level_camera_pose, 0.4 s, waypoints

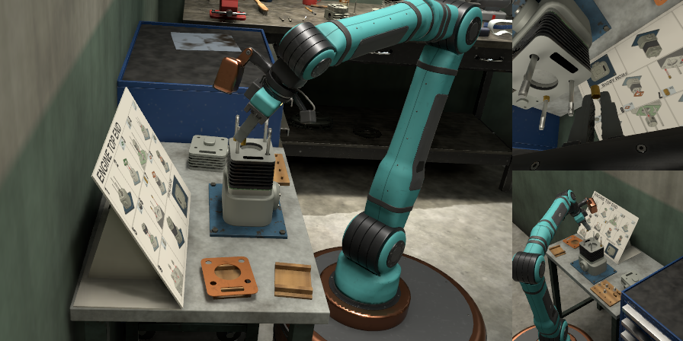R 16 497 1143, -47 87 17, -34 0 -94, 10. Camera 728, 4 45 89, 100 -9 0
R504624536453587517466500406010

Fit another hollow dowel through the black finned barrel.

R517618548450586500500500400000
